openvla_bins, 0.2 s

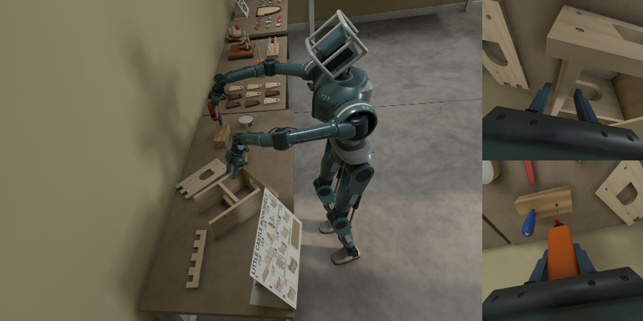R -169 -303 1994, -26 67 69, -8 70 -71, 42. L -55 73 1773, -25 87 43, 58 49 -66, 45. Base. Camera 1386, -17 -71 -68

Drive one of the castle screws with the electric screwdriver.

128 128 128 128 128 128 75 131 139 138 128 128 128 105 128 128 128
